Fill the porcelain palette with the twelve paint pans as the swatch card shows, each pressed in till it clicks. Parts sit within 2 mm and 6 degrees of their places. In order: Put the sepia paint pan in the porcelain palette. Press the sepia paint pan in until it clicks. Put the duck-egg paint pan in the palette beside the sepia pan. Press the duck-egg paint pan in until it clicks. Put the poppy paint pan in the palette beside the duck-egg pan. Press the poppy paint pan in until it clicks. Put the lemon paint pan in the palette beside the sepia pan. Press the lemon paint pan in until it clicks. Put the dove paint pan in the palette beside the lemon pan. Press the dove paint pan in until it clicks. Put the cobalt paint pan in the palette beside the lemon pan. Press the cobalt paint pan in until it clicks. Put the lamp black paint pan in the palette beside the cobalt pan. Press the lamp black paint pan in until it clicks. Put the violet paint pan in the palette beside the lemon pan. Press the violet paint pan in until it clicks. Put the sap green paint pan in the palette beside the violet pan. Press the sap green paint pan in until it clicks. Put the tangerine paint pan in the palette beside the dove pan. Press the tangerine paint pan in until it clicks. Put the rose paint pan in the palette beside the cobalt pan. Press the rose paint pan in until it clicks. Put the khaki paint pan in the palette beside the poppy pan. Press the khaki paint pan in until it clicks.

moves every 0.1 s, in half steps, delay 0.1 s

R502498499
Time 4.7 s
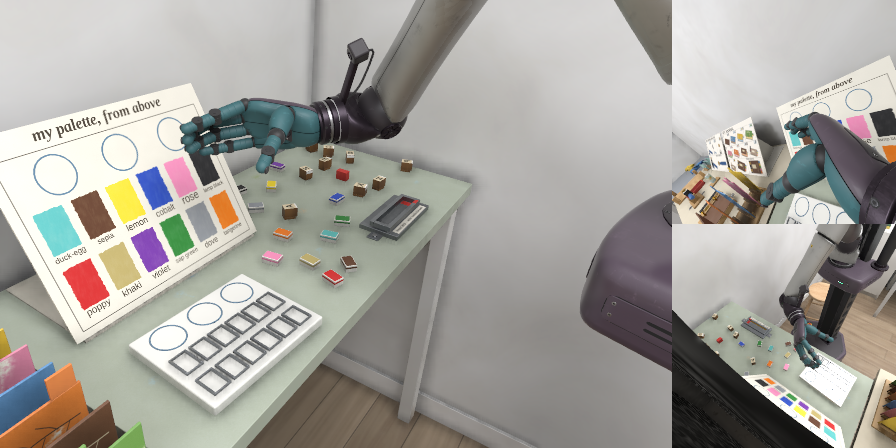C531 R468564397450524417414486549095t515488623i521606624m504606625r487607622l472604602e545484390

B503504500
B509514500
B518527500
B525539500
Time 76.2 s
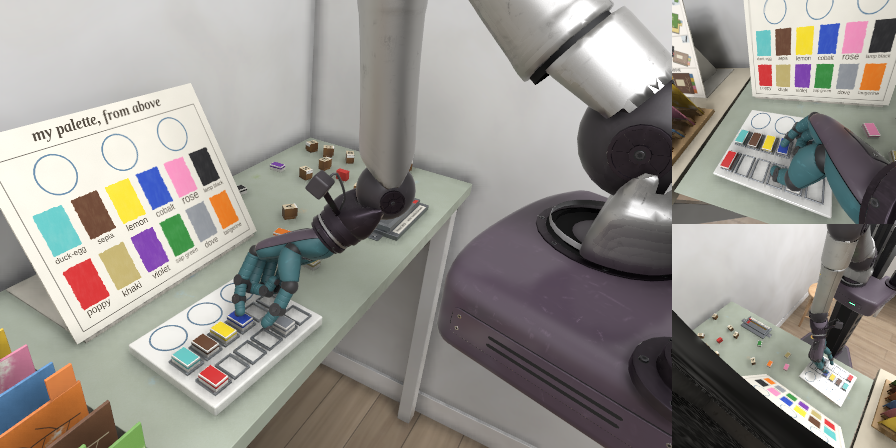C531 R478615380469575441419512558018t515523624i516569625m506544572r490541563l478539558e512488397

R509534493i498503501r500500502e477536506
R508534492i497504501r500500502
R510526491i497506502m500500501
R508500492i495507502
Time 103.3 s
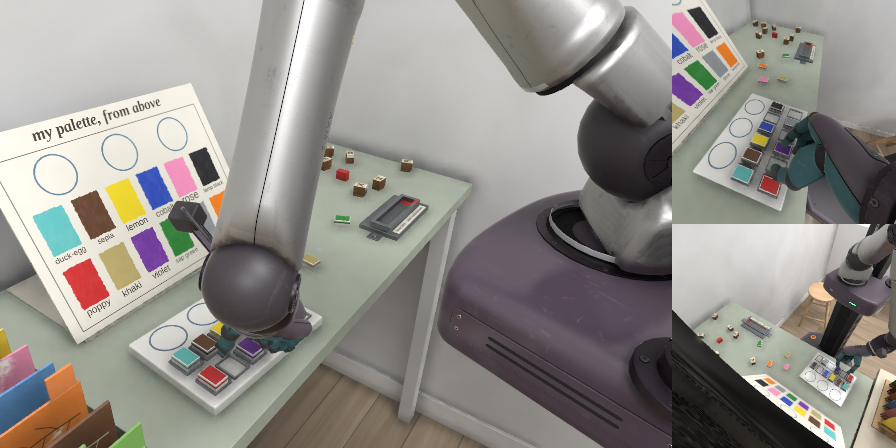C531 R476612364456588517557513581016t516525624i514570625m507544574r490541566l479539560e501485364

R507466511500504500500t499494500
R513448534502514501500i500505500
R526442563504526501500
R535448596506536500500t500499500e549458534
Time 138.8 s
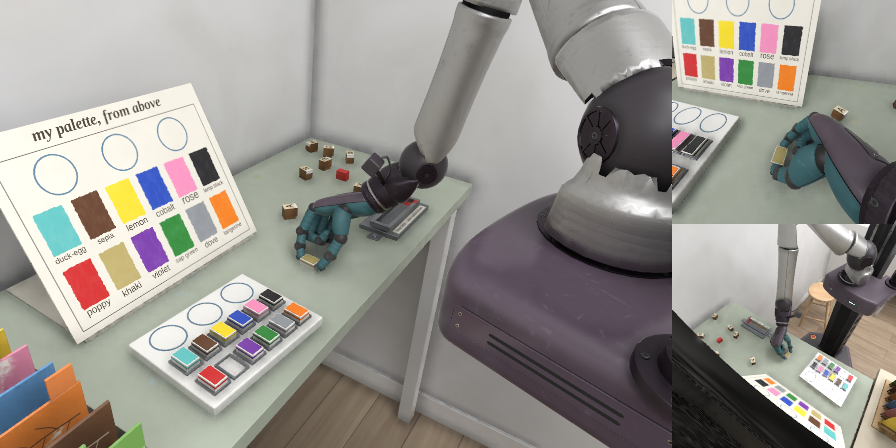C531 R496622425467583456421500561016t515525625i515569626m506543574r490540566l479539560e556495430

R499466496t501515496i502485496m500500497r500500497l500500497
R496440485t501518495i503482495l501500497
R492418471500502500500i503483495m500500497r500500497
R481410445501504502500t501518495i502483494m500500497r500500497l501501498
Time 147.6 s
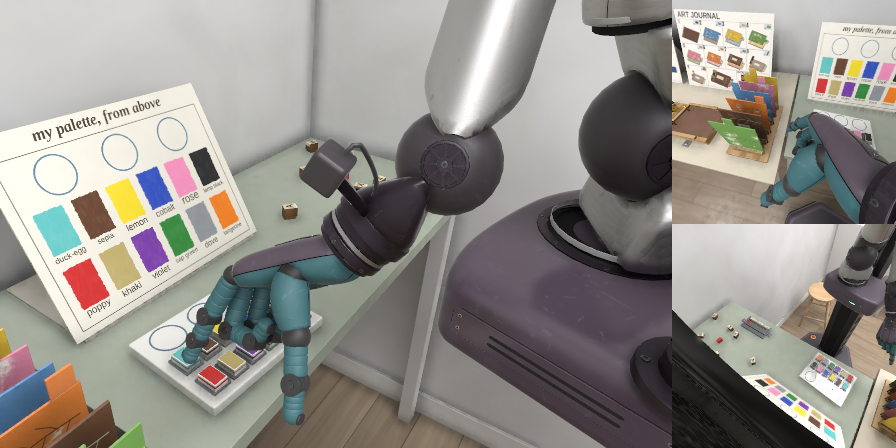C531 R483582322475583449421513560071t515488623i515605624m506543574r490540566l479539559e539456358

hold
hold
hold
hold
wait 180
done
